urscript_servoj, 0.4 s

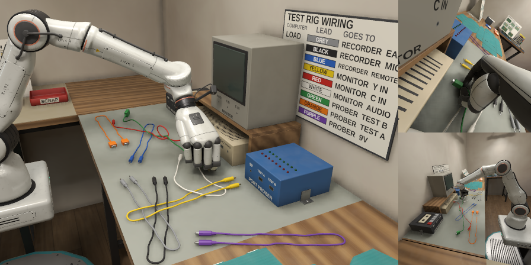R joints 16 22 94 -61 68 79, 629 -289 2, 6 -1 -100, -1 -100 1, 0, tips 24 50 154, 27 73 157, 9 62 98, -14 58 87, -31 57 79. Torso joints 355. Base. Camera 223 -1093 519, 39 83 -40, 90 -43 0
servoj([0.2804, 0.3866, 1.6441, -1.0677, 1.1785, 1.3815])
rq_move(255)
set_thumb([0.024, 0.050, 0.154])
set_index([0.027, 0.073, 0.157])
set_middle([0.009, 0.062, 0.098])
set_ring([-0.014, 0.058, 0.087])
set_little([-0.031, 0.057, 0.079])
set_torso([0.355])
set_base([0.000, 0.000, 0.0000])

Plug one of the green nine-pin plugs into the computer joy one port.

servoj([0.1637, 0.4059, 1.7316, -1.4342, 1.2813, 1.6546])
set_thumb([0.025, 0.054, 0.153])
set_index([0.028, 0.070, 0.156])
set_middle([0.009, 0.062, 0.096])
set_ring([-0.015, 0.059, 0.085])
set_little([-0.030, 0.057, 0.077])
set_base([0.000, 0.000, -0.0002])
